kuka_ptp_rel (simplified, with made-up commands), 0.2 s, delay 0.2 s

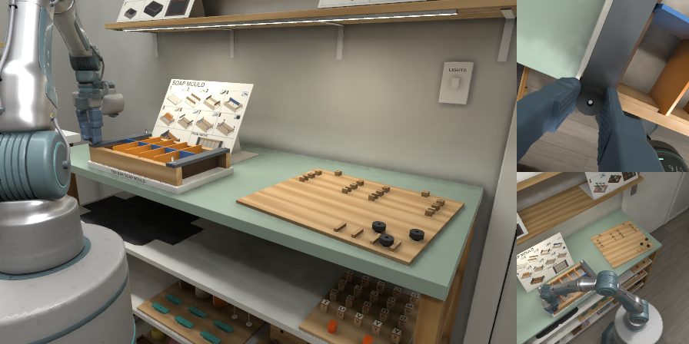R joints -32 26 96 0 58 -140, 498 297 99, 0 0 -100, -13 -99 0, 25. Torso joints 104. Base. Camera -398 -600 359, 89 34 -30, 35 -94 1

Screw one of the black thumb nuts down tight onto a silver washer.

PTP_REL {A1 -0.59, A2 -0.18, A3 0.31, A4 0.07, A5 -0.09, A6 24.33}
GRIP(0.0)
